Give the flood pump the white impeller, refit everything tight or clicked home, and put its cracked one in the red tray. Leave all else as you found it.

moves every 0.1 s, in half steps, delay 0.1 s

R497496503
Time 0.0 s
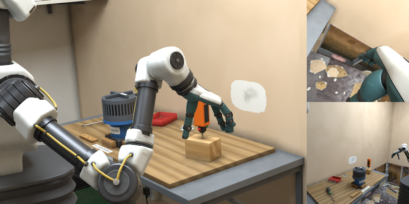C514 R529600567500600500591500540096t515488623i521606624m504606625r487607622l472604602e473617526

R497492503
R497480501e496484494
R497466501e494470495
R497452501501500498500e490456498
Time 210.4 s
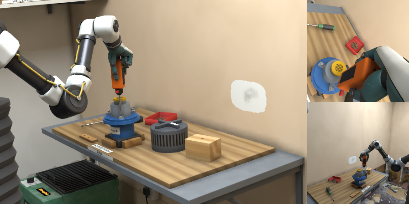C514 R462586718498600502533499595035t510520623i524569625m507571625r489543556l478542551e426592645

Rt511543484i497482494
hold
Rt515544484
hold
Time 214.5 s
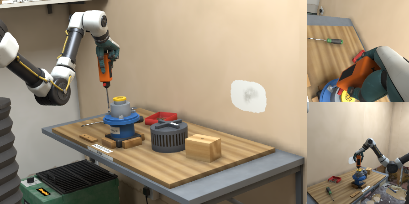C514 R448584738498600500526500597035t515521624i524571626m506571626r490543556l478542551e407589668

R497534497500502500500
hold
R497526501
R499524502
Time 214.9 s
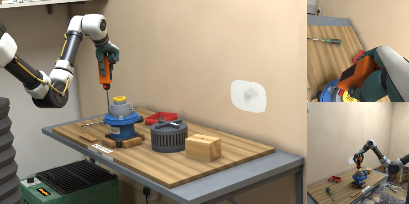C514 R448585738499600503528498596035t513521624i524571625m506572625r490543556l478542551e407589667

R499522502497502503500
hold
R496520500
hold
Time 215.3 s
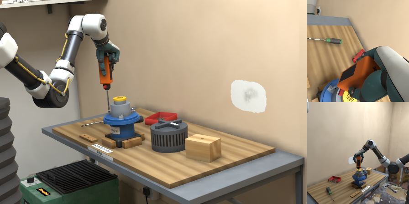C514 R449585738499600502528498596035t513521624i524571625m506572625r490543556l478542551e407589668

R496518500
R496518498497502501500
hold
hold
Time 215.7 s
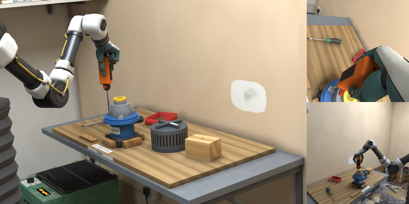C514 R448585738499600502529499596035t513521624i524571625m506572625r490543556l478542551e407589668

hold
R496516500497502501500
R496518500
hold
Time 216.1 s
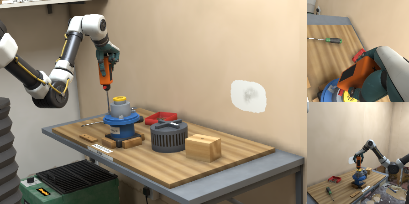C514 R448585738499600502530499595035t513521624i524571625m506572625r490543556l478542551e407589668

hold
R498518499497502501500
hold
hold
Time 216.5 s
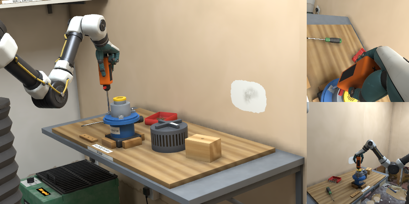C514 R448586738499600502531499595035t513521624i524571625m506572625r490543556l478542551e406589668

hold
R496518498
R496518498497502501500
hold
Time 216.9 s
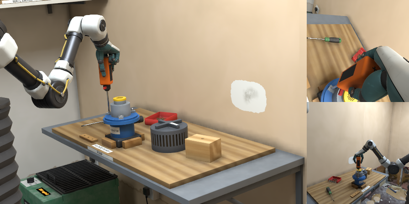C514 R448586738499600502531499595035t513521624i524571625m506572625r490543556l478542551e406590668

hold
R496518498
R496516498498502499500t508541484i497479493
R496518498
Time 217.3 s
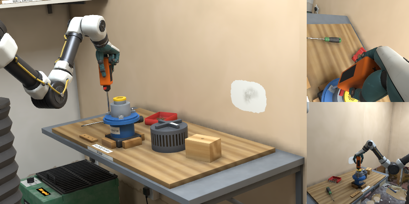C514 R448586738498600502532499595035t511521624i524570625m507572626r490543556l478542551e406590668

hold
R499496502500500500500
hold
Rt513542484i497482494
